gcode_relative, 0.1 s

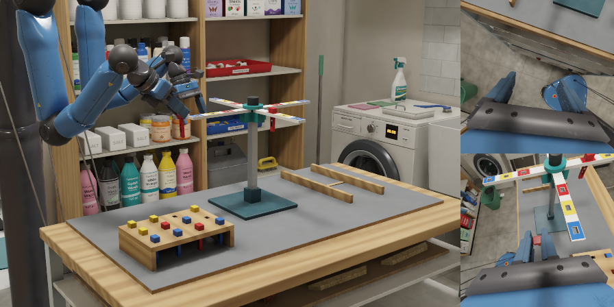R 471 -206 298, 54 50 -68, 70 -72 2, 19. L 421 196 197, 36 -16 -92, -60 -80 -9, 84. Base. Camera 843 -1802 612, -14 96 -26, 99 15 0

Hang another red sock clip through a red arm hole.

T1 G91 G1 X10.6 Y14.1 Z13.8 A0.2 B-0.2 C-0.3 S8.9
